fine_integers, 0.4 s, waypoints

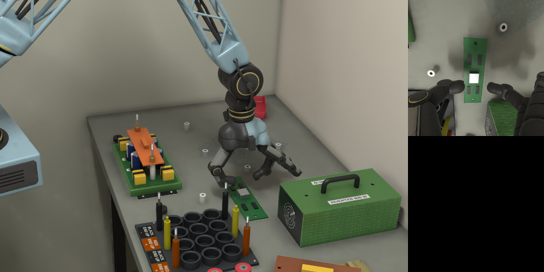R 647 -183 49, 8 -2 -100, 97 -23 8, 43, tips 0 -34 158, 30 125 157, 0 32 160, -30 125 157. Base. Camera -179 -1329 922, 46 75 -47, 86 -52 2
64721,-18331,4911,24084,19090,780,4343,0,-3450,15821,3034,12487,15682,0,3223,15986,-3034,12462,15689,0,0,0

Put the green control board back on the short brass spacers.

64645,-18444,2415,24071,19077,791,3303,0,-2833,15767,3034,12422,15688,0,2723,15986,-3034,12470,15680,-4,0,-2
